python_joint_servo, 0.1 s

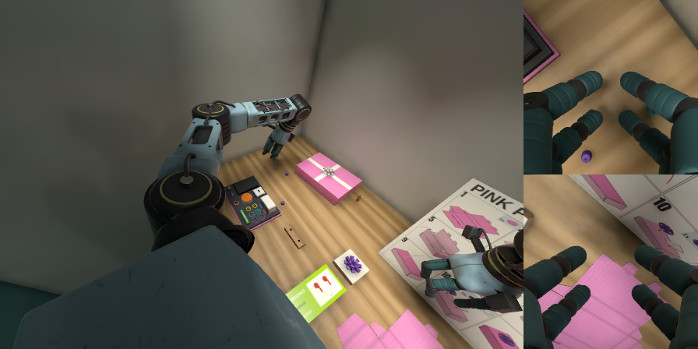R joints 82 25 -82 92 -97 94 -63, 478 -55 117, 0 0 -100, 64 -76 0, 36, tips 19 -26 131, 19 26 131, -19 26 131, -19 -26 131. L joints 76 70 -82 72 72 -105 -129, 417 561 92, -34 26 -90, 63 77 -2, 13, tips 19 15 131, 19 -14 131, -19 -15 131, -19 15 131. Torso joints 642. Base. Head 60 46. Camera 94 71 563, 35 60 -72, 86 -51 0
right.servo_j([1.430, 0.428, -1.437, 1.607, -1.701, 1.647, -1.107])
right.gripper.move(0.036)
right.move_thumb(0.019, -0.026, 0.131)
right.move_index(0.019, 0.026, 0.131)
right.move_middle(-0.019, 0.026, 0.131)
right.move_ring(-0.019, -0.026, 0.131)
left.servo_j([1.333, 1.227, -1.430, 1.264, 1.259, -1.826, -2.248])
left.gripper.move(0.013)
left.move_thumb(0.019, 0.015, 0.131)
left.move_index(0.019, -0.014, 0.131)
left.move_middle(-0.019, -0.015, 0.131)
left.move_ring(-0.019, 0.015, 0.131)
torso.move(0.642)
base.move(0.000, 0.000, 0.000)
head.move(1.041, 0.804)

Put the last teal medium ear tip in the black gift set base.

right.servo_j([1.430, 0.429, -1.437, 1.608, -1.700, 1.647, -1.107])
left.servo_j([1.315, 1.045, -1.450, 0.915, 1.170, -1.679, -2.487])
left.move_index(0.019, -0.015, 0.131)
left.move_middle(-0.019, -0.014, 0.131)
head.move(1.038, 0.804)
